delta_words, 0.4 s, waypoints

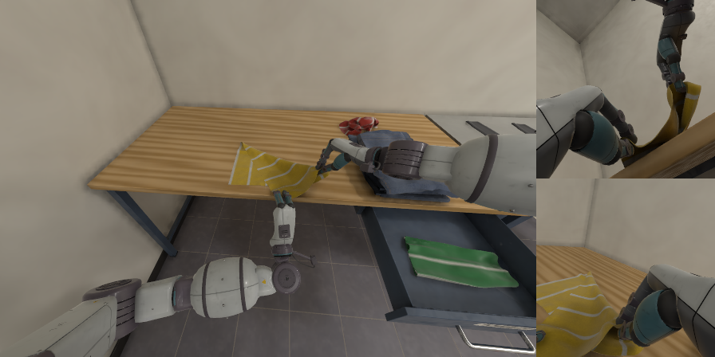R 191 423 483, -42 88 22, -25 -35 90, 0, tips 18 48 154, 30 60 154, 6 64 154. L 47 501 409, -9 19 98, 3 98 -19, 0, tips 22 -54 153, 35 -66 155, 5 -59 154. Base. Head 5 45. Camera 1326, 0 71 71, 100 0 0

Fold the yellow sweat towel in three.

R left 7 up 27 near 11 cw 3t507534486i498481492m501490496 L left 20 up 46 away 3 tipnear 13 cw 5 tipright 2t503471486i494521491m502509495 B500500500
